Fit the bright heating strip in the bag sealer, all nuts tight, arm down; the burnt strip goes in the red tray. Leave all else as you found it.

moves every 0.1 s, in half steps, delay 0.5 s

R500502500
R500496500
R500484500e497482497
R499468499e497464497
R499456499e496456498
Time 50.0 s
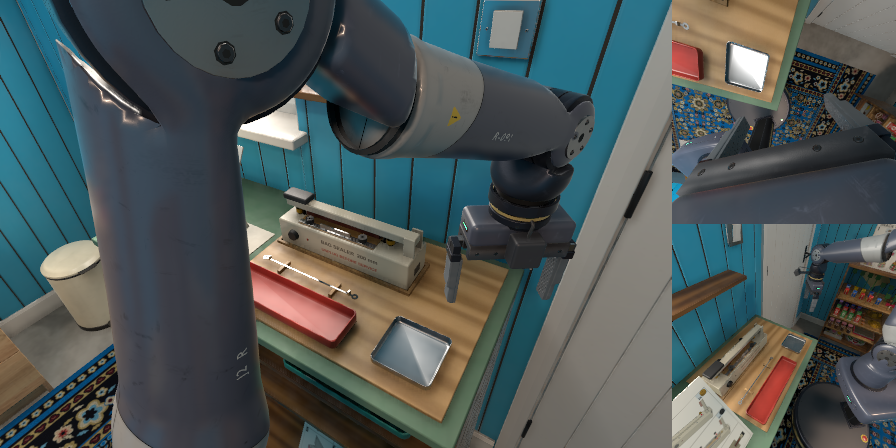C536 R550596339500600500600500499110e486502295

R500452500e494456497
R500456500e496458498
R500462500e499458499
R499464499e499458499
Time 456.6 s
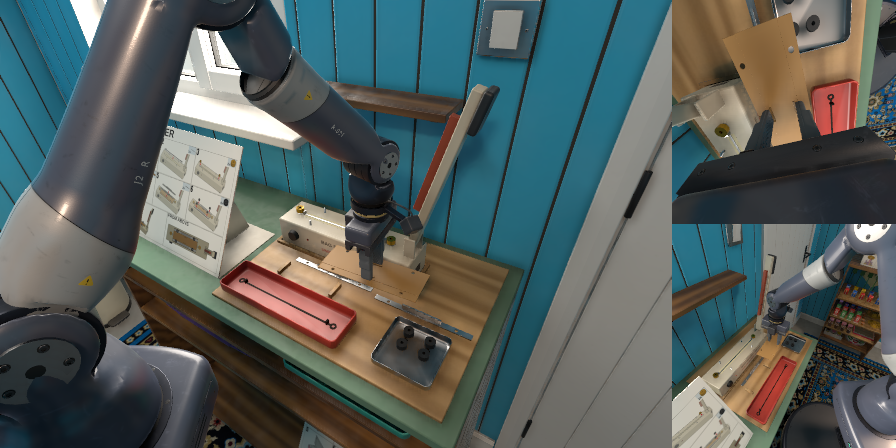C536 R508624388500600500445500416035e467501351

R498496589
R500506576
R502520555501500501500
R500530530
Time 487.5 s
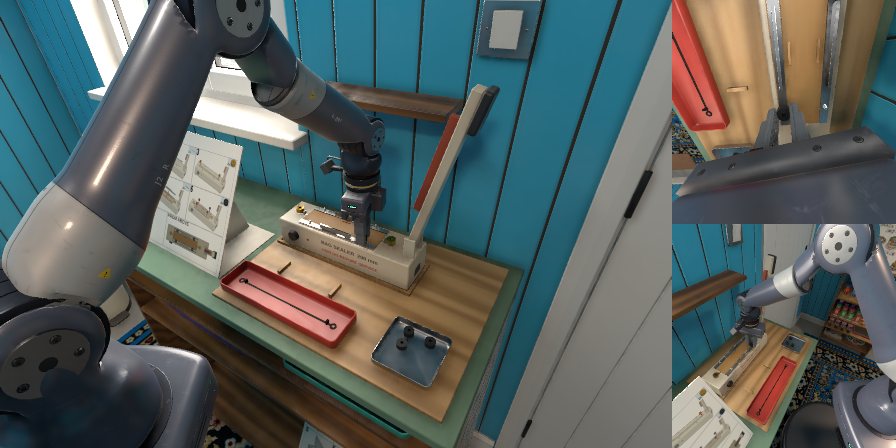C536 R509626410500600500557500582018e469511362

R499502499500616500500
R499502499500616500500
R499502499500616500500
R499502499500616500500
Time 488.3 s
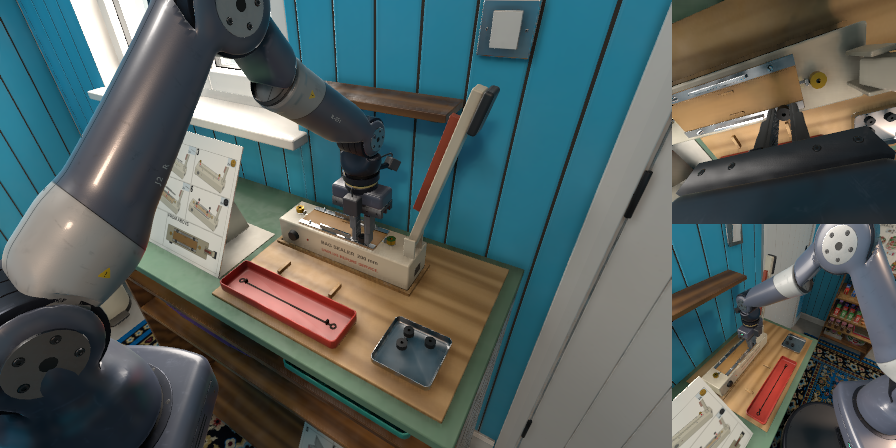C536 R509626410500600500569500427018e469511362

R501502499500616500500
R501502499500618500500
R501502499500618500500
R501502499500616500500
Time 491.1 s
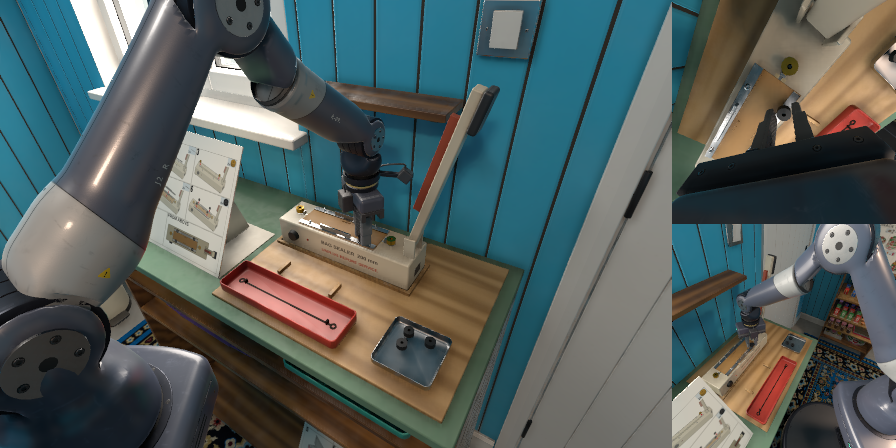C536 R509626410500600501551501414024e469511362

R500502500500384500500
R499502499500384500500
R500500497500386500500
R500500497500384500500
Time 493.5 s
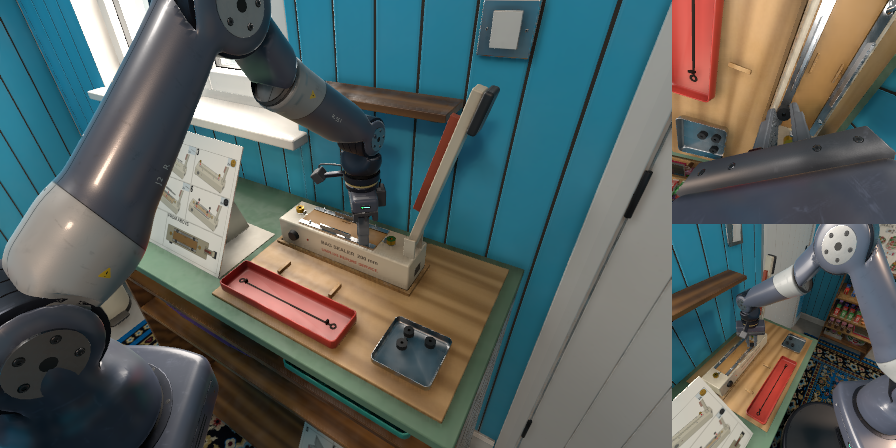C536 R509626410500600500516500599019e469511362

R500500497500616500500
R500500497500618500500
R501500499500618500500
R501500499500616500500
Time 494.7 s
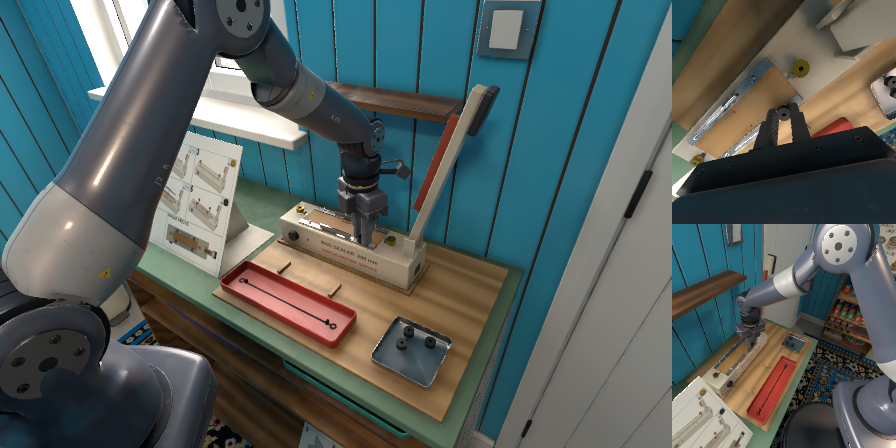C536 R509626410500600500531500405019e469511362

R500500497500618500500
R500500497500618500500
R500500497500616500500
R500500497500608500500
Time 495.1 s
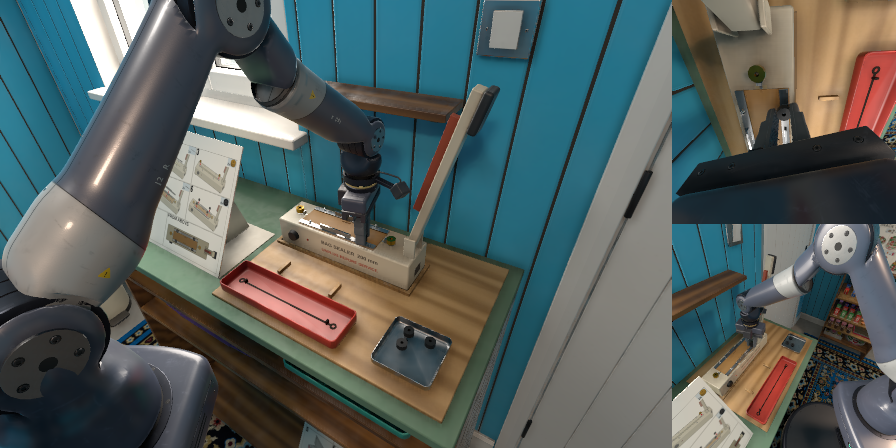C536 R509626410500600500446500416019e469511362

R500500497500568500500
R500500497500524500500
hold
hold
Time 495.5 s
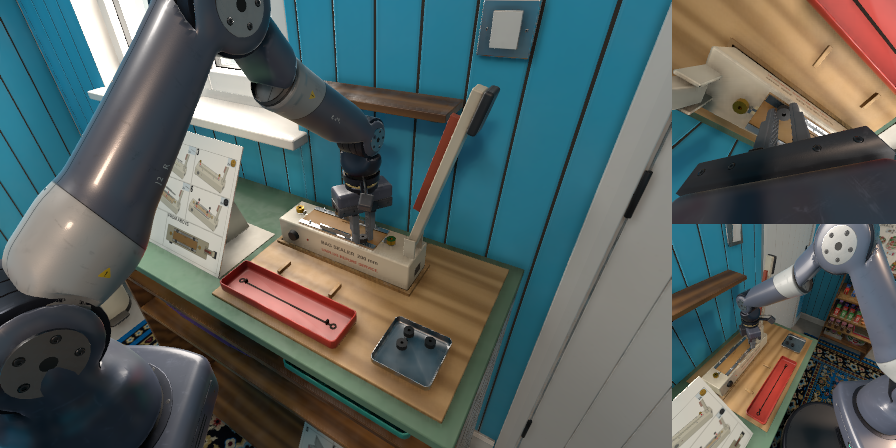C536 R509626410500600500401500490019e469511362

R500500497500482500510
R500500497500458500505
R500500497500426500500
R499502499500398500500
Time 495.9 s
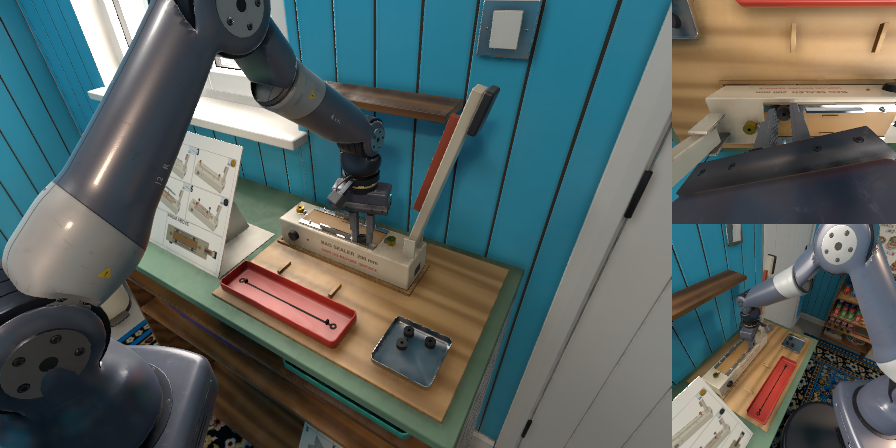C536 R509626410500600500405500531019e469511362

R499502499500386500500
R499502499500384500500
R499502499500386500500
R500502500500384500500
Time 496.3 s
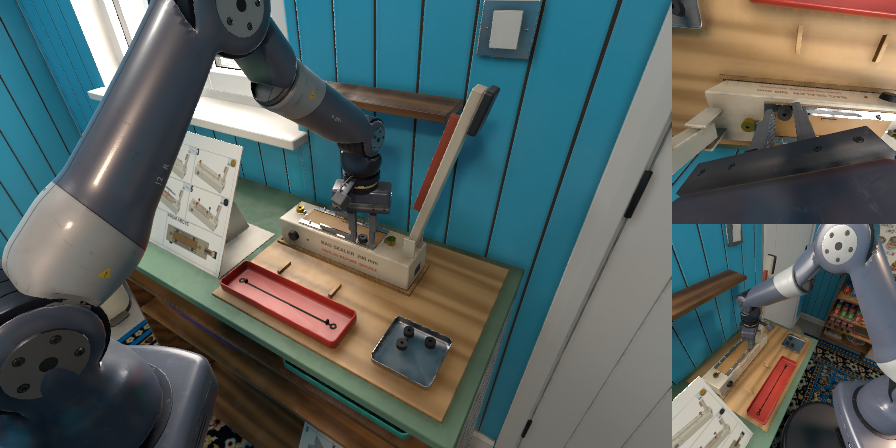C536 R509626410500600500400500509024e469511362

R500500500500384500500
R499500499500382500500
R499500499500382500500
R499502499500384500500
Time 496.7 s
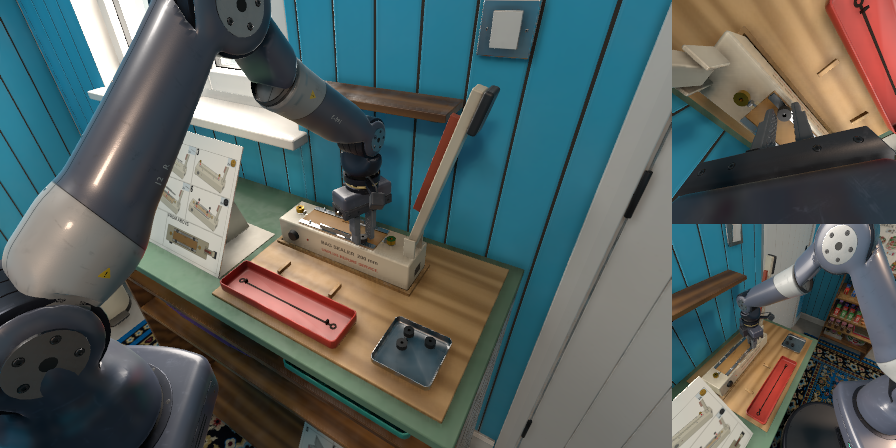C536 R509626409500600500429500430024e469511362

R499502499500384500500
R499502499500384500500
R499500499500386500500
R499500499500384500500
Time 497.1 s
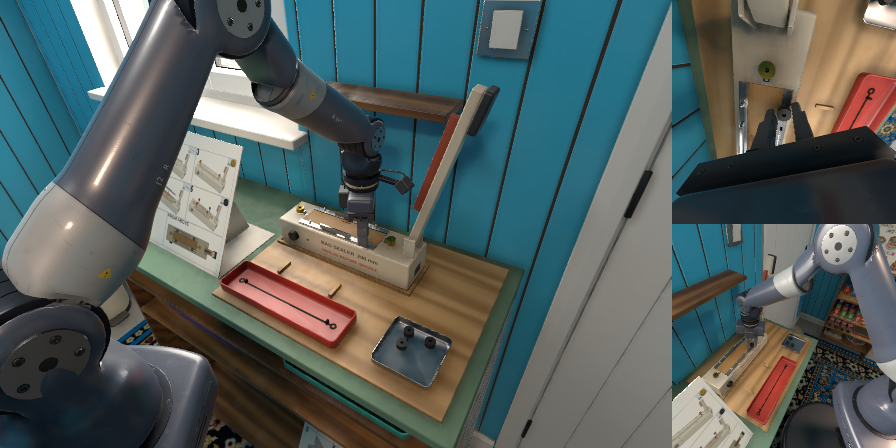C536 R509626410500600500510500400024e469511362

R499500499500384500500
R501502499500384500500
R501502499500386500500
R499502499500384500500
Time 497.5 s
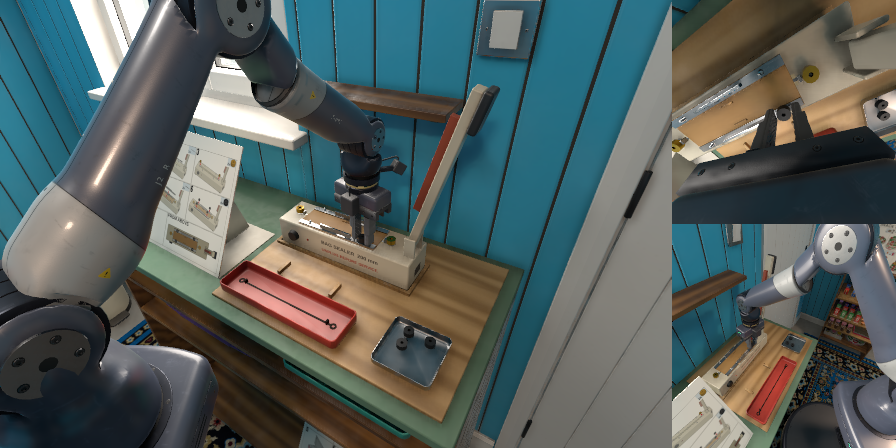C536 R509626410500600500584500445024e469511362

R499500499501382499500
R499500499501384499500
R499500499500384500500
R499502499500384500500
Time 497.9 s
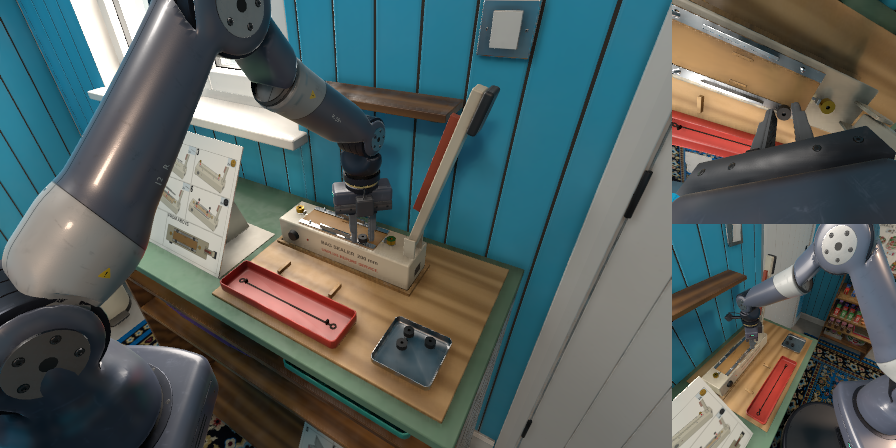C536 R509626410500600500595501530024e469511362

R499502499500384500500
R500502497500394500500
R500500500500434500500
R500500500500478500500
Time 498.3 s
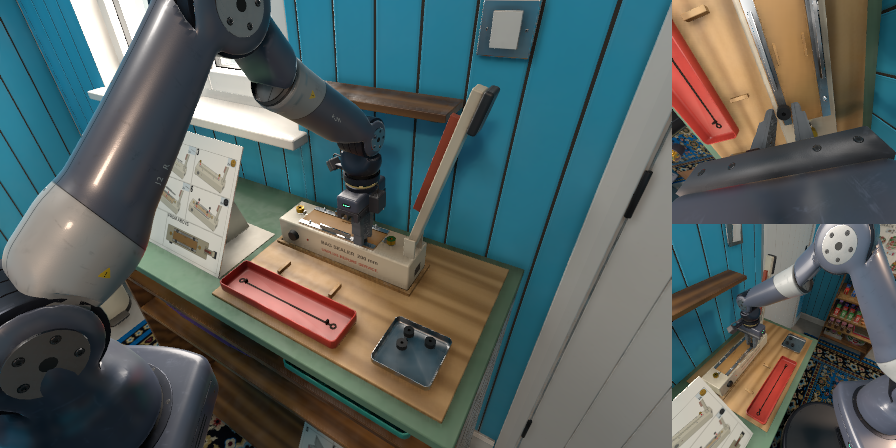C536 R509626410500600500537500593024e469511362

hold
hold
R500502497501518499492
R499502499501540499500
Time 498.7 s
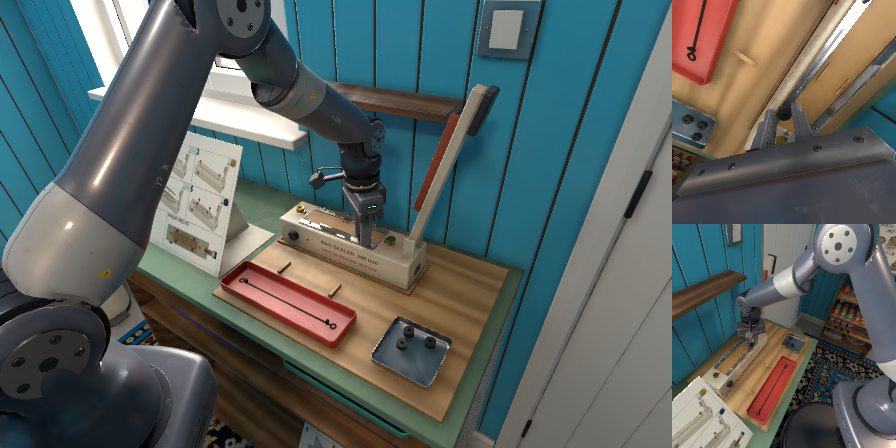C536 R509626410500600500458500591024e469511362

R499500499500574500500
R499500499500602500500
R499502499500614500500
R499502499500614500500
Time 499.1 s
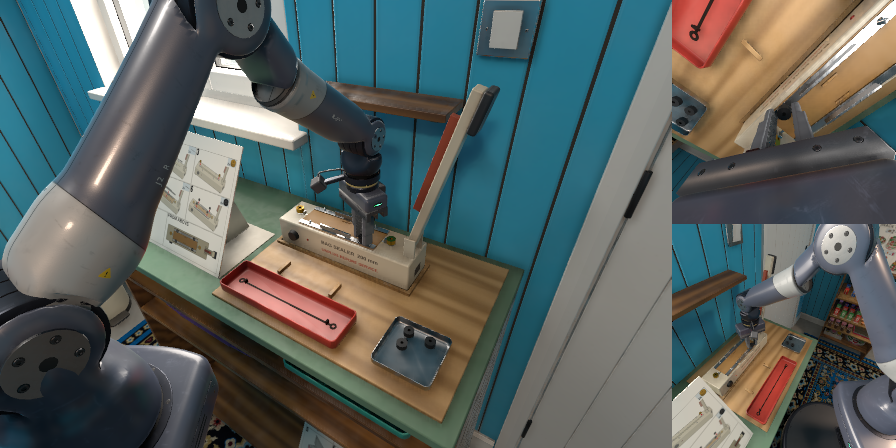C536 R509626410500600500456500590024e469511362

R499502499500614500500
R500502497500616500500
R500502497501616501500
R500502497501614501496
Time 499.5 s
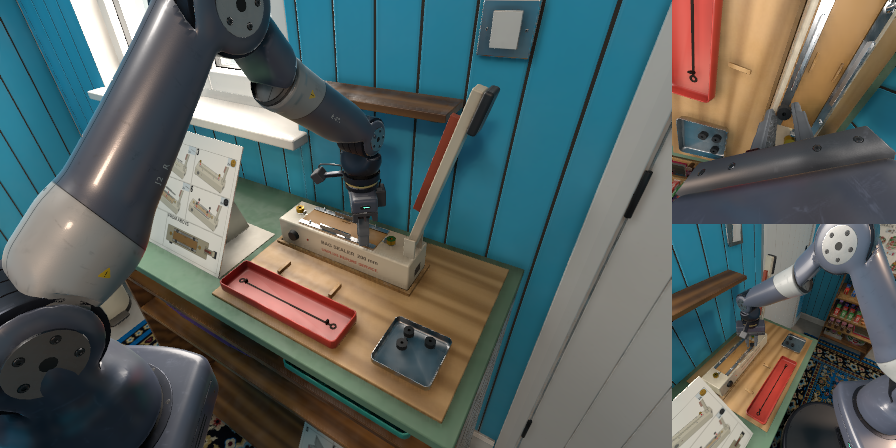C536 R509626410500600500517500599024e469511362

R500502497500616500500
R500502497500616500500
R500502497500616500500
R500502497500618500500
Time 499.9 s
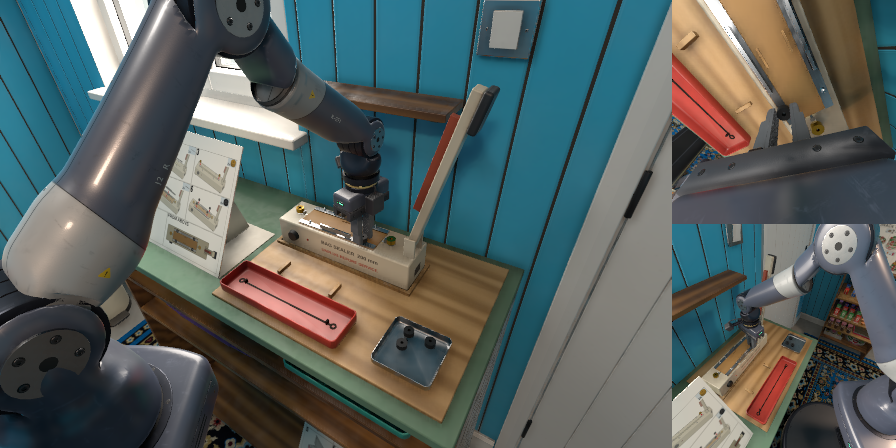C536 R509626410500600500587500549019e469511362

R500502497500618500500
R501502499500616500500
R501502499500616500500
R501502499500614500500
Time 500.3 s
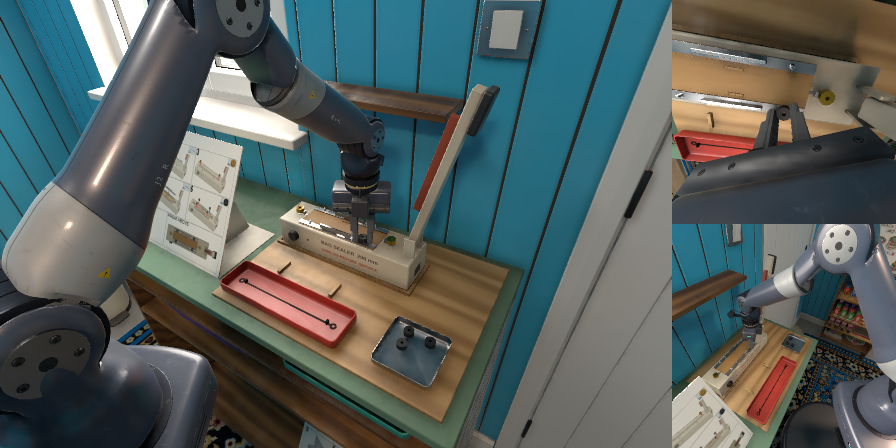C536 R509626410500600500593500464019e469511362

R500502497500614500500
R500502497500616500500
R500502497500618500500
R500502497500618500500
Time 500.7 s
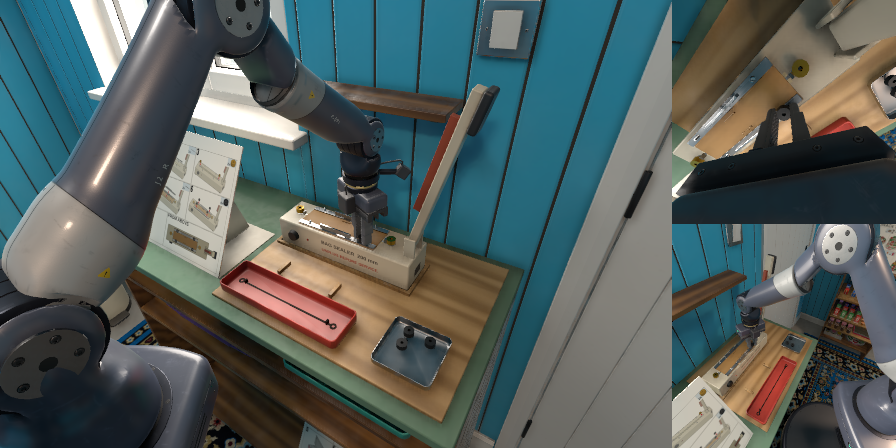C536 R509626410500600500530500405019e469511362

R500502497500618500500
R500502497500616500500
R500502497500616500500
R500502497500610500500
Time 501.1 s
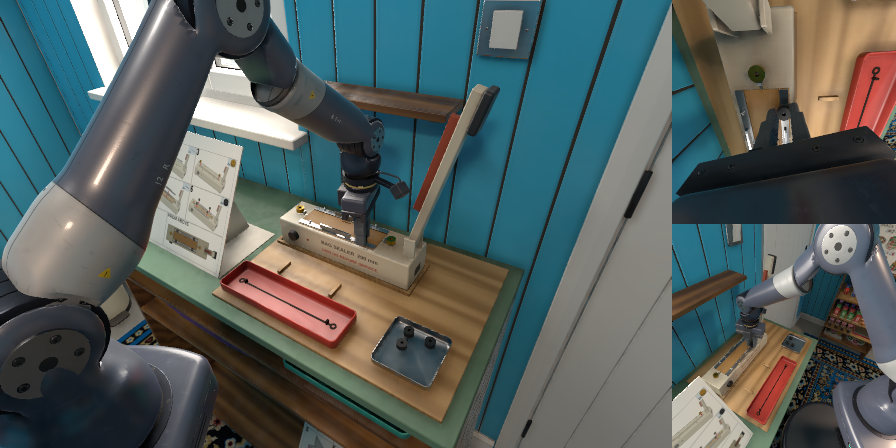C536 R509626410500600500446500416019e469511362

R500502497500566500500
R500502497500522500500
hold
hold
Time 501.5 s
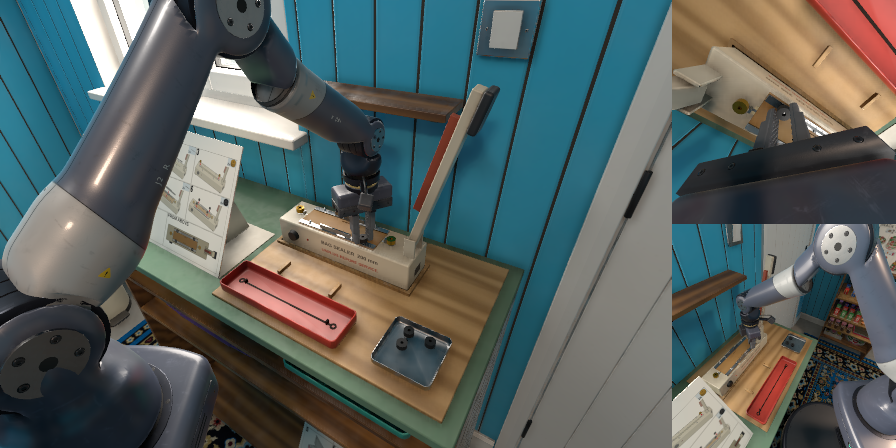C536 R509626410500600500401500490019e469511362

R500502497500482500510
R500502497500458500505
R499500499500426500500
R499500499500398500500
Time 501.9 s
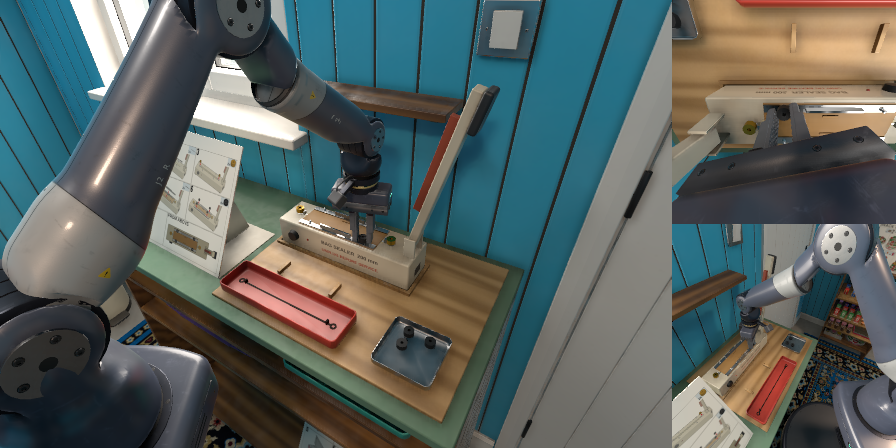C536 R509626410500600500405500531019e469511362

R499500499500386500500
R500502500500384500500
R500502500500384500500
R499502499500382500500
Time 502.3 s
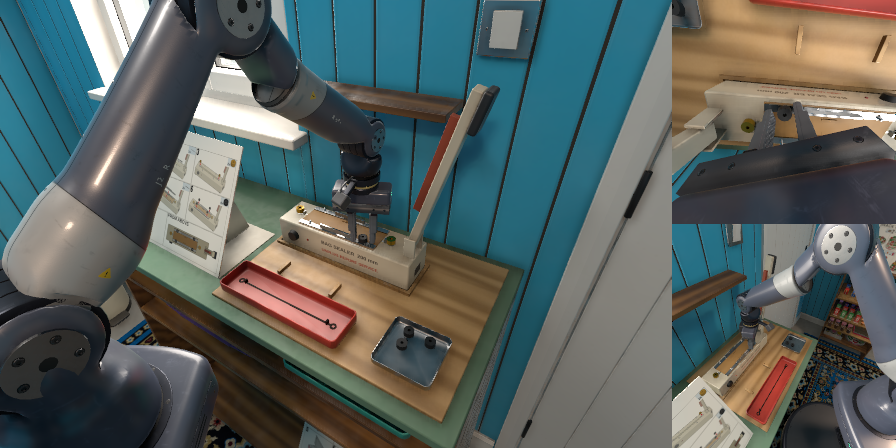C536 R509627410500600500400500508024e469511362

R499500499500384500500
R499500499500384500500
R499502499500384500500
R499502499500384500500
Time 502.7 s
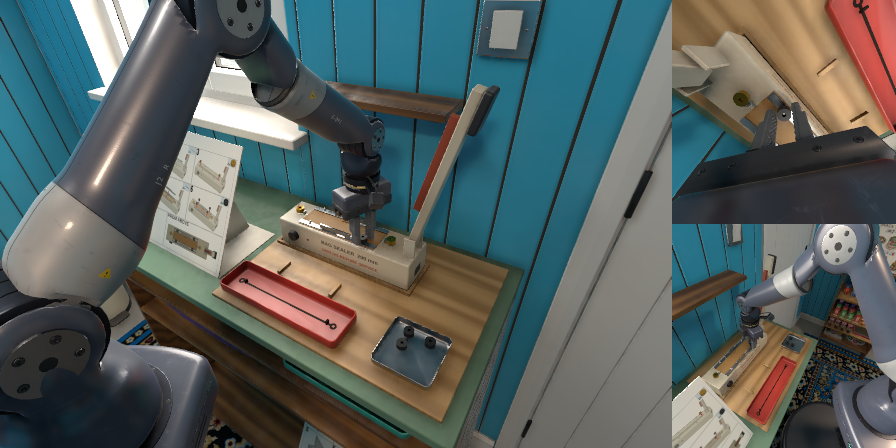C536 R509626410500600500429500430024e469511362

R499502499500384500500
R501500499500384500500
R501500499500384500500
R499502499500386500500
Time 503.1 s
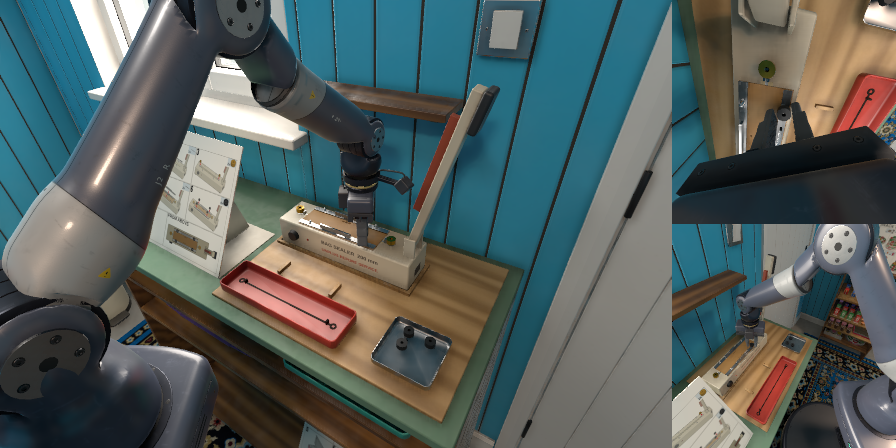C536 R509626410500600500509500400024e469511362

R499502499500384500500
R499500499500384500500
R499500499500384500500
R499502499500384500500
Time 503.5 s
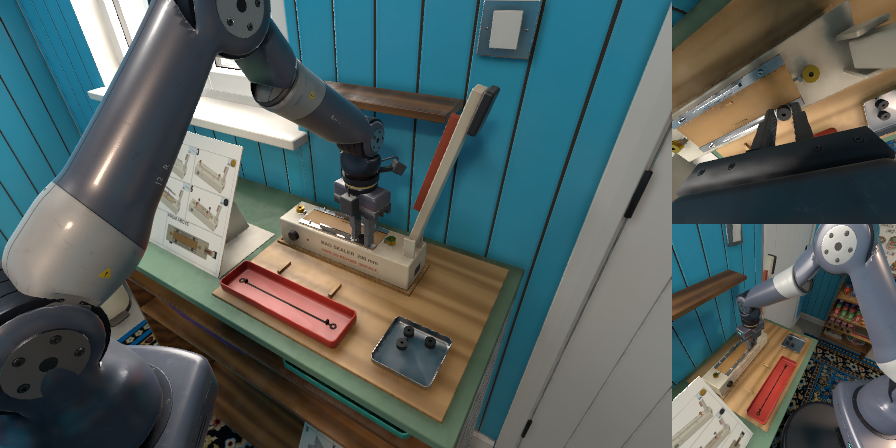C536 R509626410500600500583500445024e469511362

R499502499500384500500
R499502499500386500500
R500500500500382500500
R500500500501384499500
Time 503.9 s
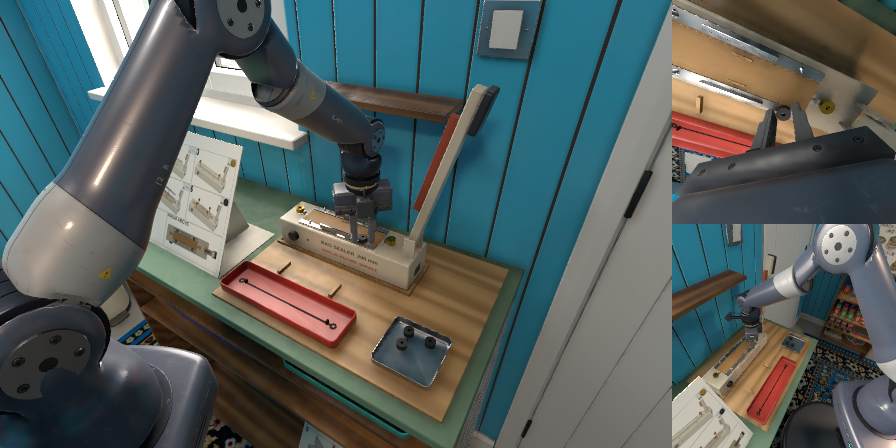C536 R509626410500600500595500530024e469511362

R500502497501384499500
R500502497500392500500
R499500499500432500500
hold
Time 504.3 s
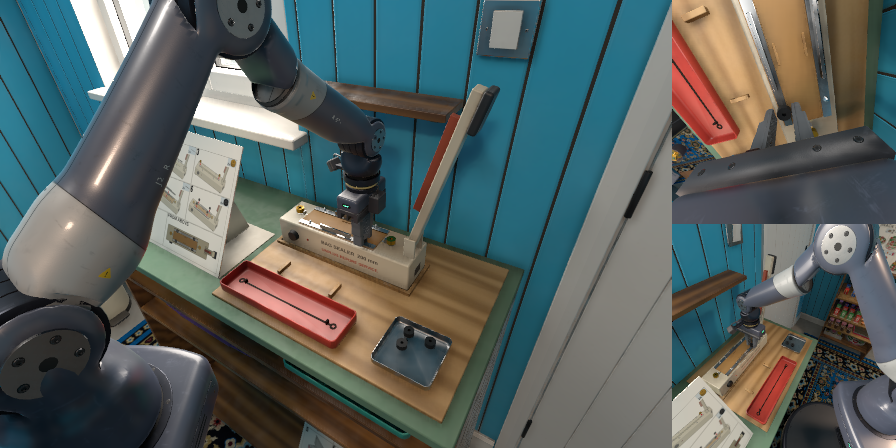C536 R509627410499600500537500593024e469511362

R499502499500496500500
hold
hold
R499500499500518500492
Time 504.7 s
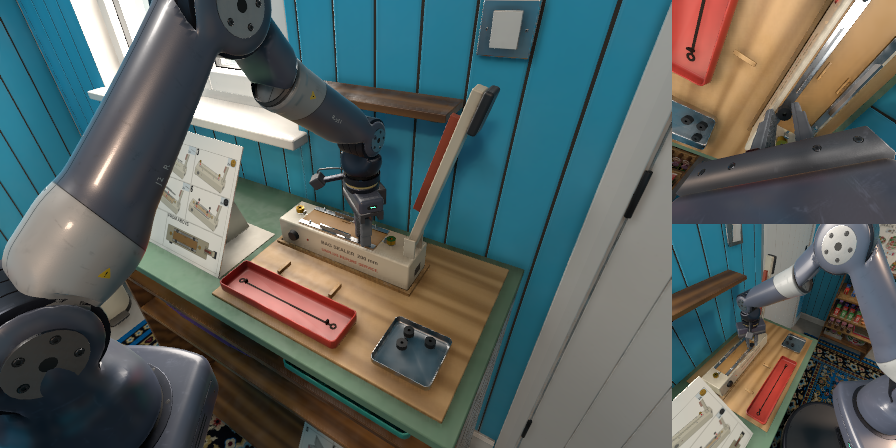C536 R509626410500600500458500591024e469511362

R499500499500542500500
R500500500500574500500
R501502499500602500500
R500500497500614500500
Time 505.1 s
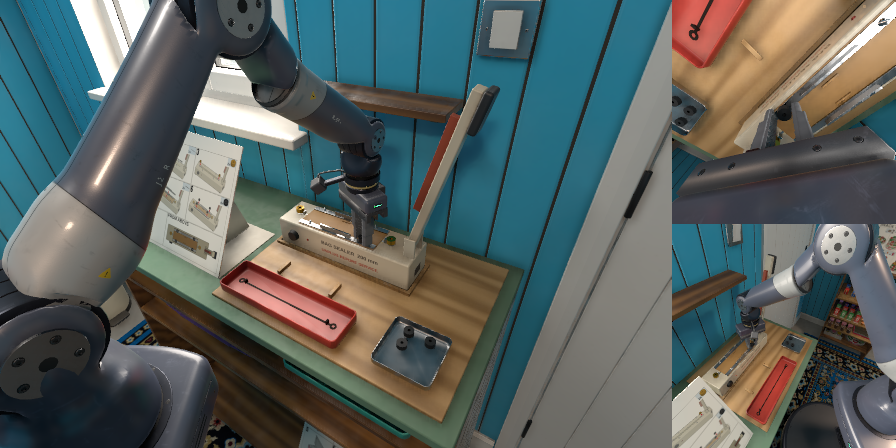C536 R509627410500600500454500589024e469511362

R500500497500616500496
R500500497500618500500
R500502497500616500500
R500502497500616500500
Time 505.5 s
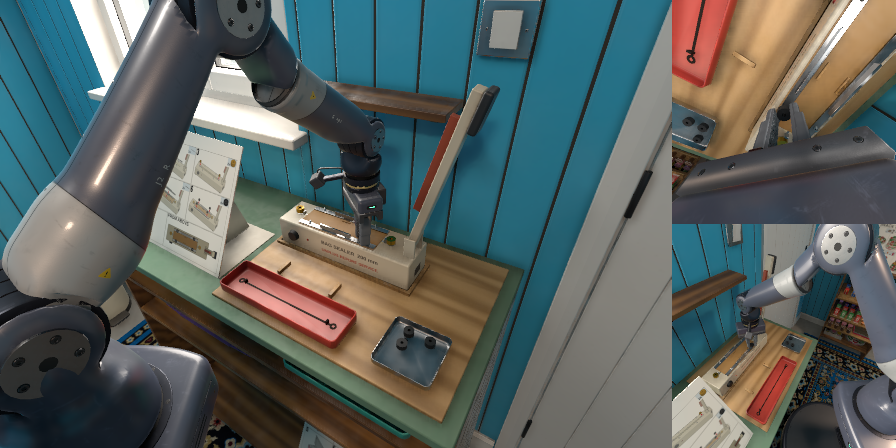C536 R509626410499600500494500600019e469511362

R500502497500616500500
R500502497500614500500
R500502497500616500500
R500502497500616500500
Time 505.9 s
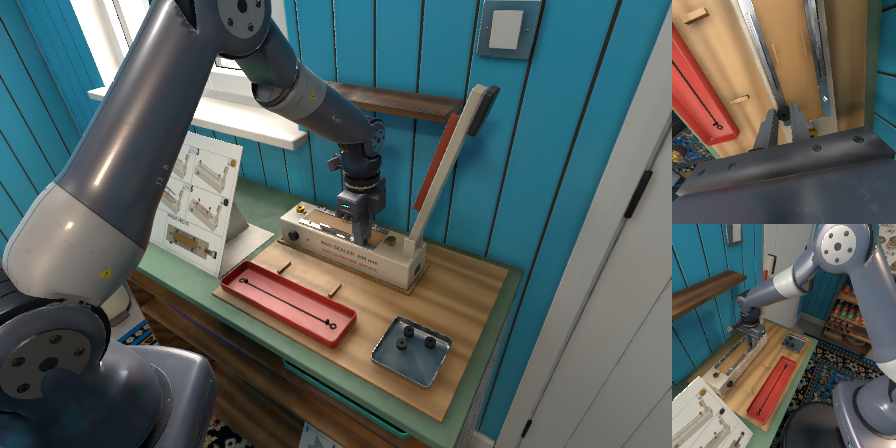C536 R509626410500600500574500567019e469511362

R500502497500618500500
R500502497500616500500
R500500497500618500500
R500502497500616500500
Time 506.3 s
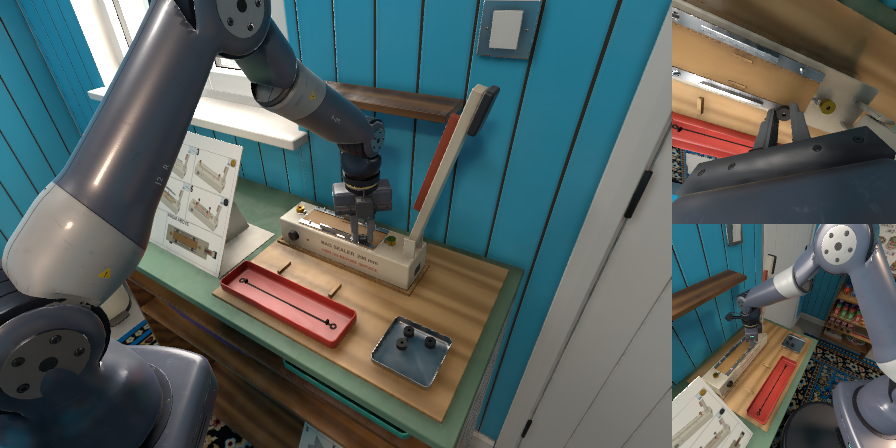C536 R509627410500600500599500486019e469511362

R500502497500616500500
R500500497501616501500
R500500497501616501500
R500502497500616500500
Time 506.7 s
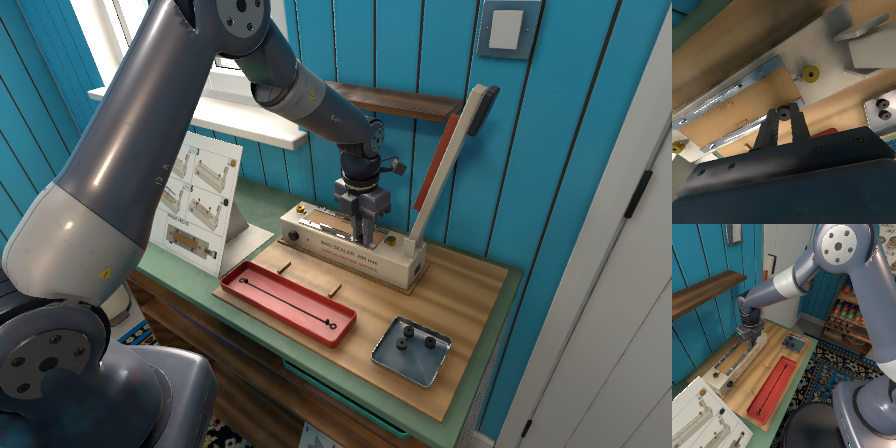C536 R509627410500600500551500414019e469511362

R500502497500618500500
R500502497500616500500
R500502497500616500500
R500502497500616500500
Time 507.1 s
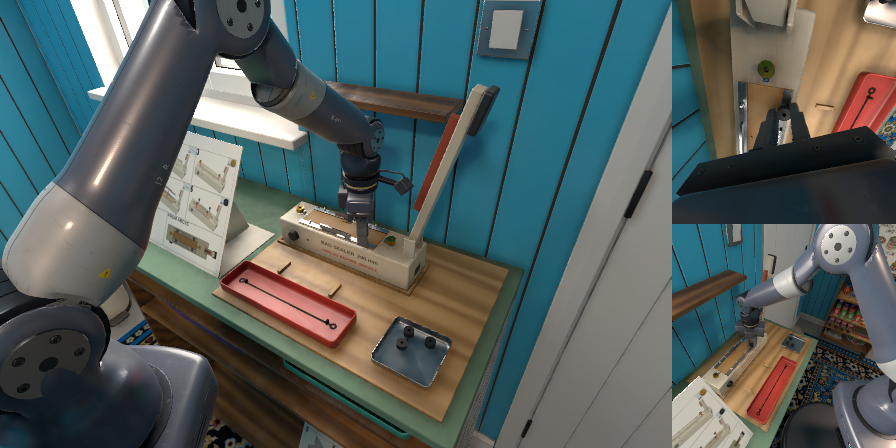C536 R509627410500600500465500406019e469511362

R500502497500608500500
R500500497500566500500
R500500497500522500500
hold
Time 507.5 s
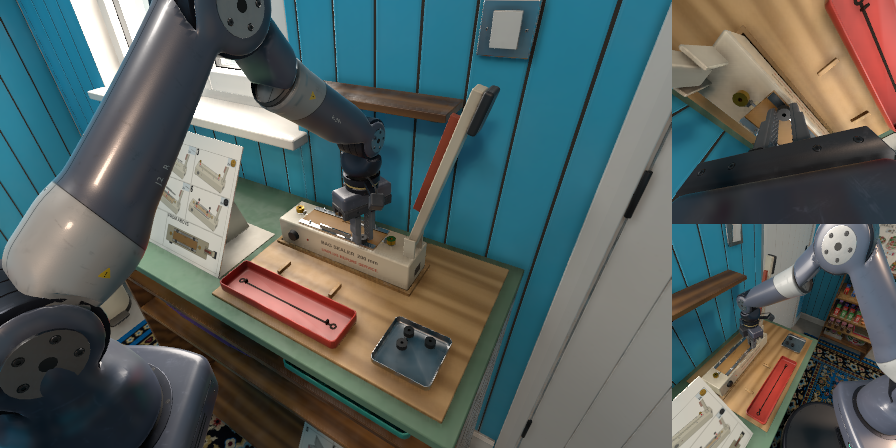C536 R509627410500600500405500468019e469511362

hold
R501500499500482500510
R501500499500460500505
R499502499500430500500
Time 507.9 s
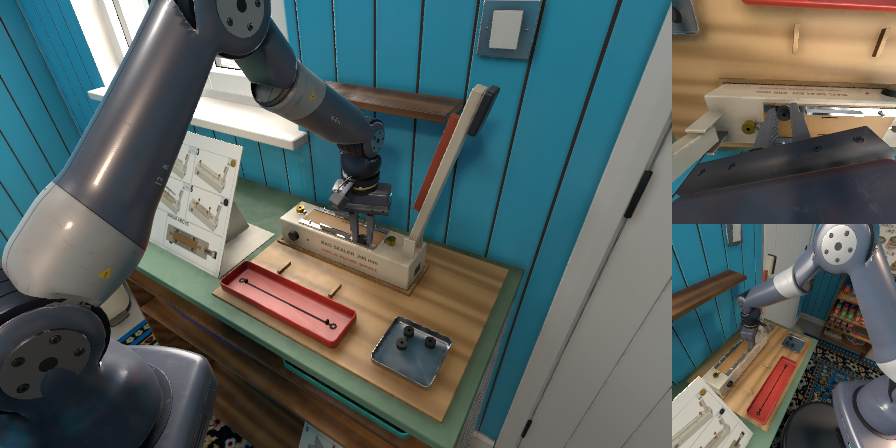C536 R509627410500600500405500530019e469511362

R499502499500404500500
R499502499499394499500
R499502499500392500500
R497500500500392500500
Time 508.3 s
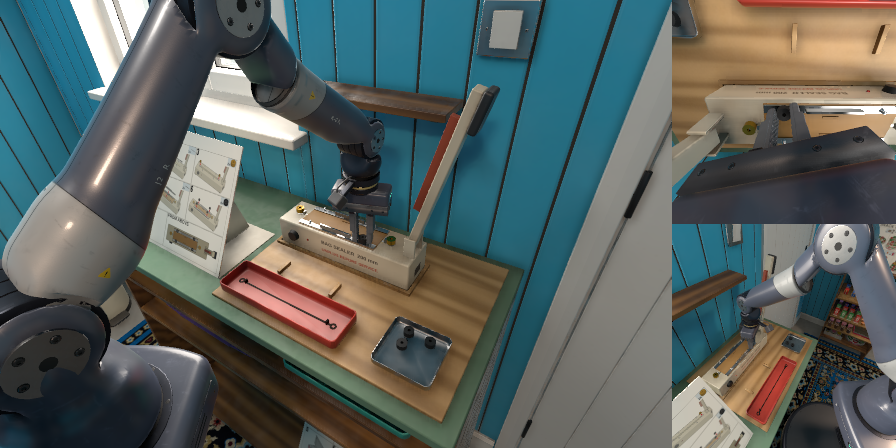C536 R509626410500600500402500522028e469511362

R499500499500392500500
R499500499500392500500
R501502499500392500500
R501502499500392500500
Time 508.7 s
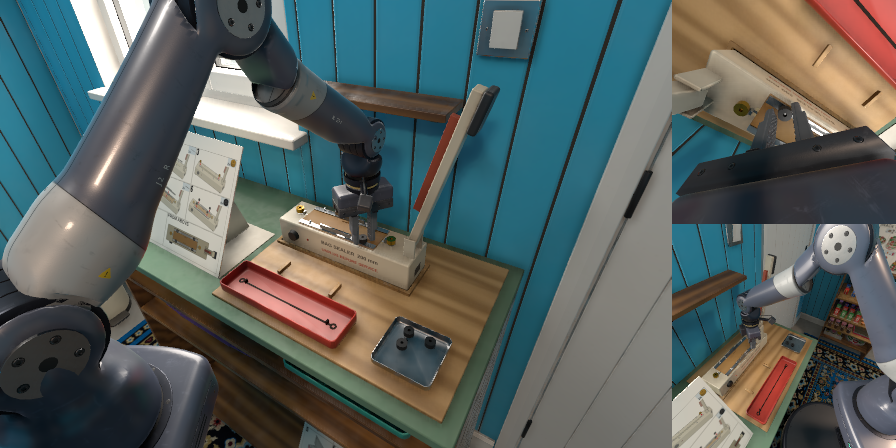C536 R509627410500600500412500452024e469511362

R499502499500394500500
R499500499500392500500
R499500499500390500500
R499502499500394500500
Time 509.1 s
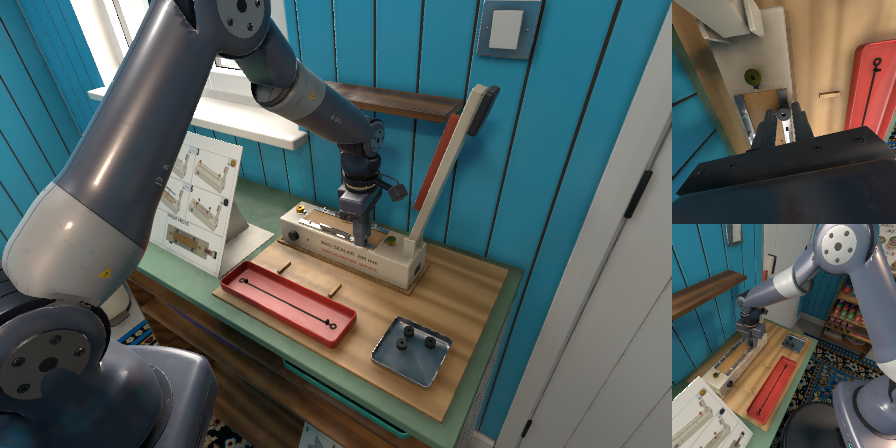C536 R509627410500600500477500403024e469511362

R499502499500392500500
R499502499500392500500
R499500499500392500500
R499500499500392500500
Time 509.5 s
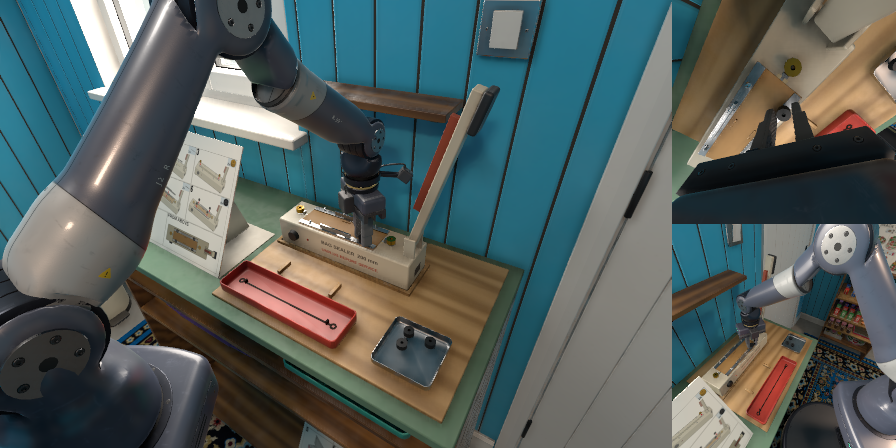C536 R509627410500600500556500417024e469511362

R500500500500392500500
R500502500501390499500
R499502499501392499500
R500500497500392500500
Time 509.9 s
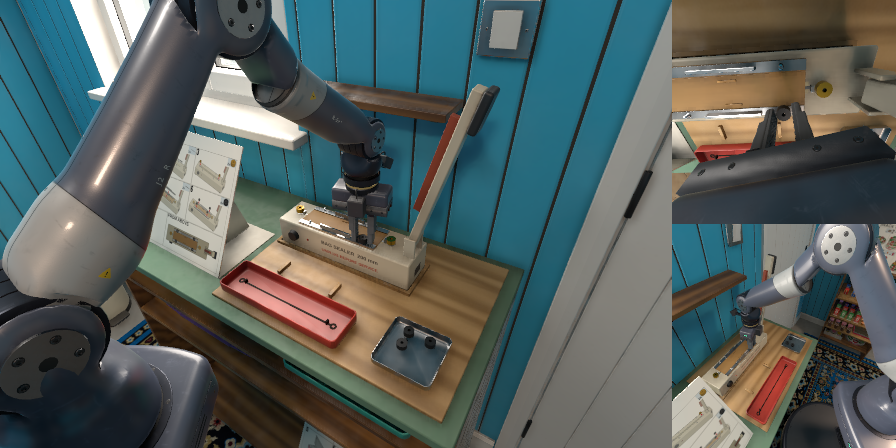C536 R509627410500600500599500484024e469511362

R500502497500398500500
R499502499500440500500
R499500499500480500500
hold
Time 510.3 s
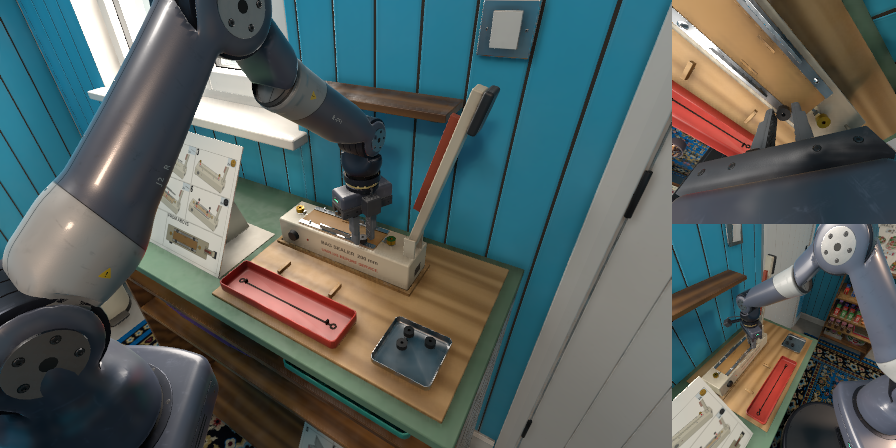C536 R509627410500600500578500562024e469511362

hold
R499502499500518500487
R499502499500540500500
R499502499500572500500
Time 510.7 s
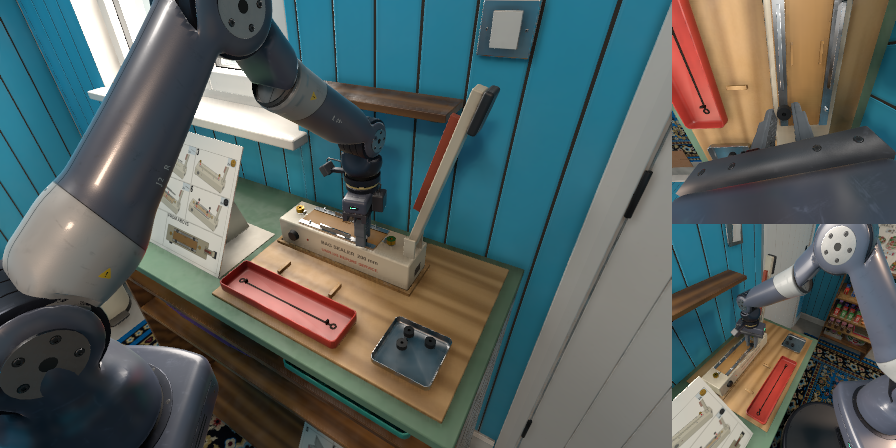C536 R509627410499600500531500595024e469511362

R499502499500600500500
R499502499500608500500
R499502499500610500492
R500502500500612500500
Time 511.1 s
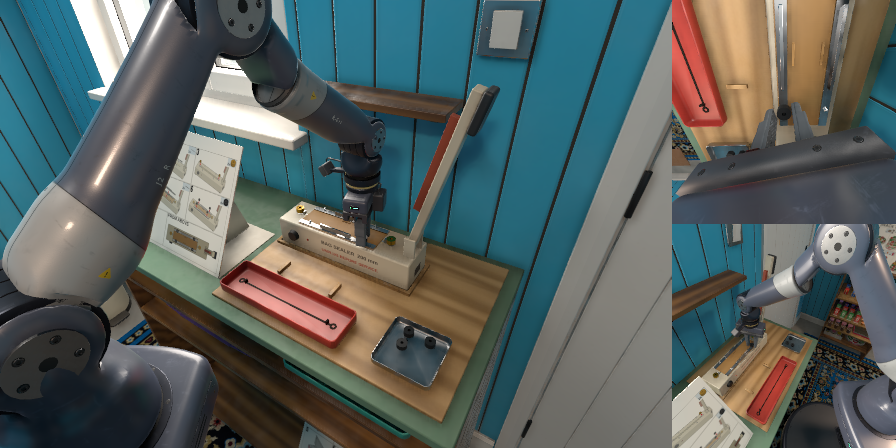C536 R509627410499600500539500592019e469511362

R500502500500612500500
R500502500500612500500
R500502500500614500500
R500502500500612500500
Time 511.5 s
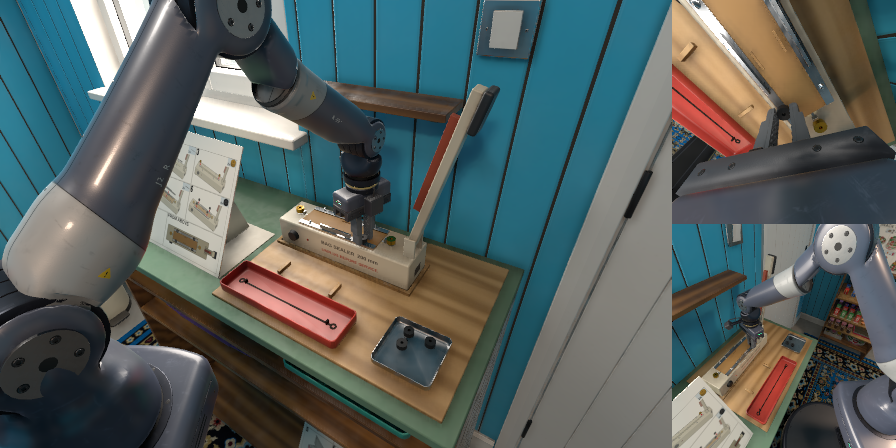C536 R509627410500600500591500542019e469511362

R501502499500612500500
R501502499500612500500
R501502499500614500500
R501502499500612500500
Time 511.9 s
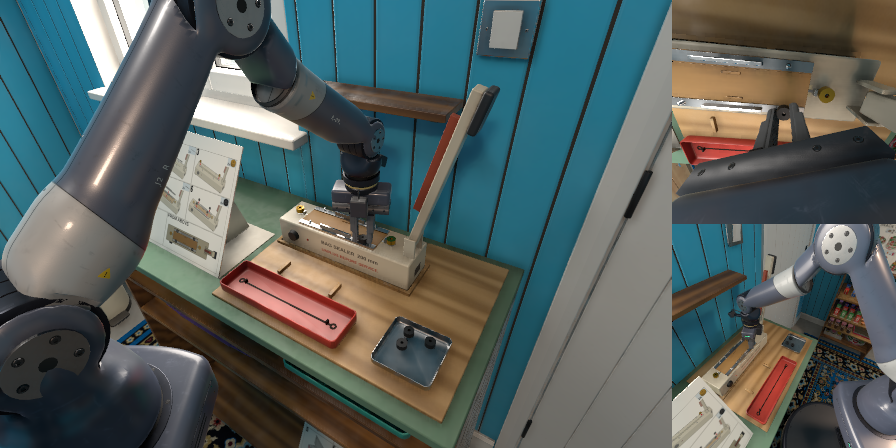C536 R509627410500600500591500458019e469511362

R501502499500612500500
R501502499500612500500
R501502499501612499500
R501502499501612499500
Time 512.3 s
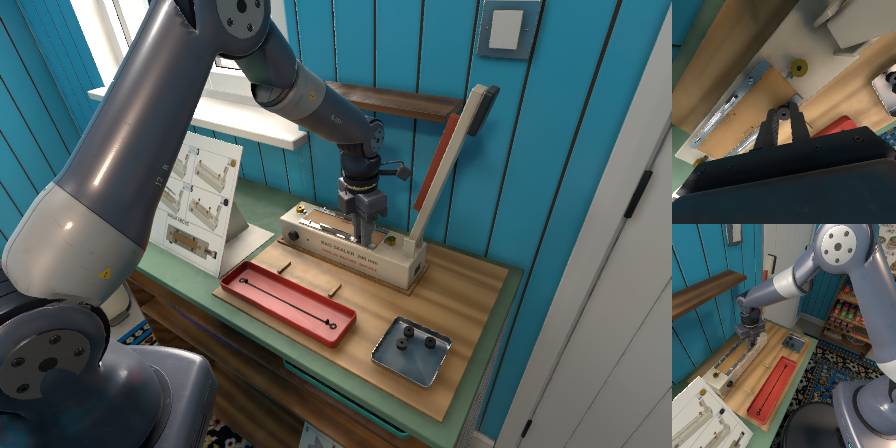C536 R509627410500600500528500404019e469511362

R500502497500612500500
R500502497500612500500
R500502497500612500500
R500502497500612500500
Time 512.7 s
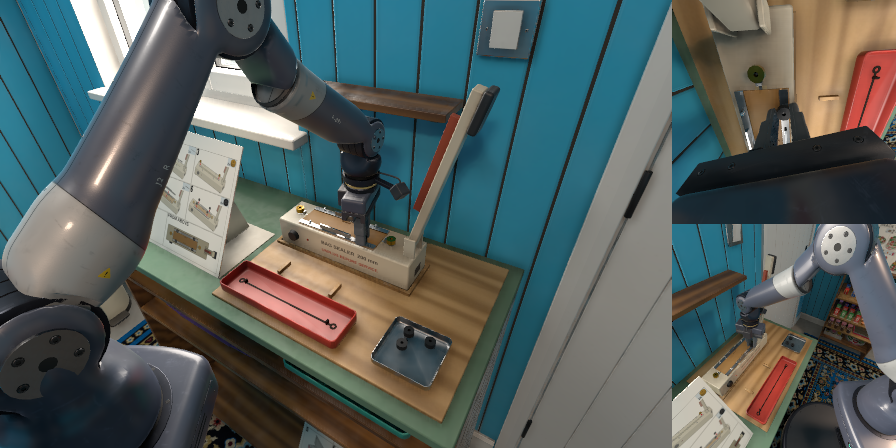C536 R509627410500600500446500416019e469511362

R500502497500604500500
R500502497500564500500
R500502497500524500500
hold
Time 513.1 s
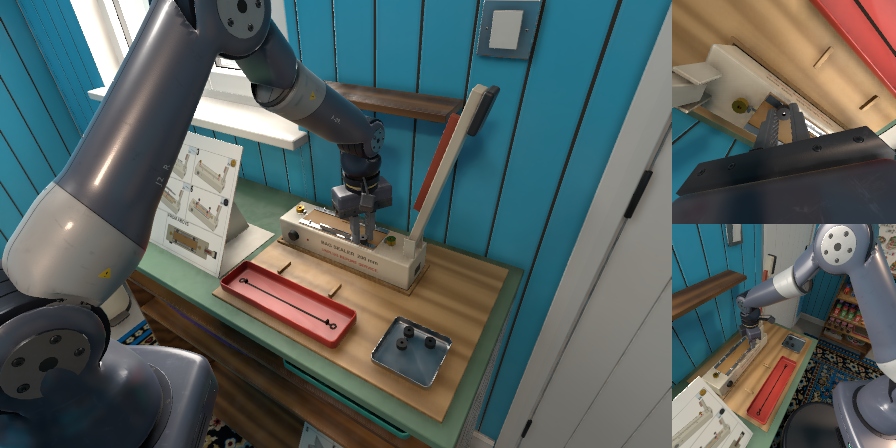C536 R509627410500600500401500486019e469511362

hold
R500502497500462500510
R500502497500422500505
R500502497500410500500
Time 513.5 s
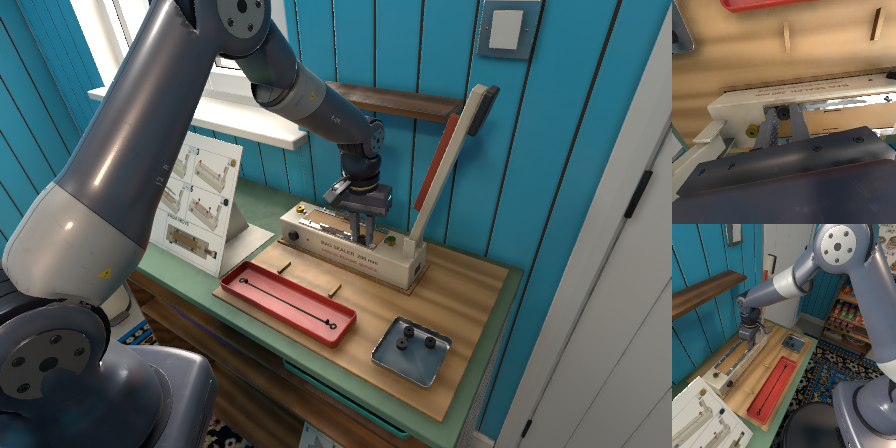C536 R509627410500600500411500545018e469511362

R499500499500410500500
R499500499500410500500
R500500500500410500500
R500502500500408500500
